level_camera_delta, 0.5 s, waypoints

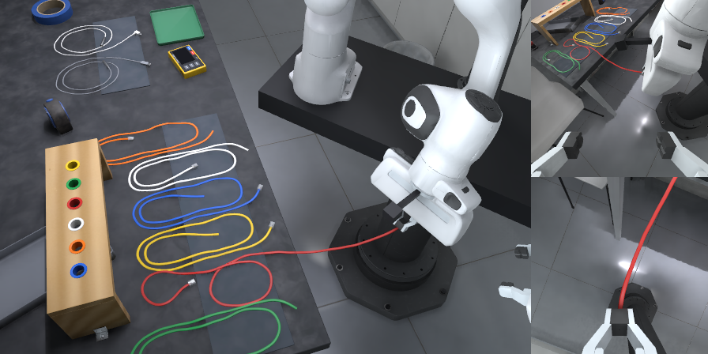R 277 771 484, -29 93 -23, -63 0 78, 0. L 395 645 320, -71 59 40, 60 19 78, 80. Camera 1579, 1 79 61, 100 -1 0

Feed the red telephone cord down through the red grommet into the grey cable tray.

R464516492499505501500 L500500500
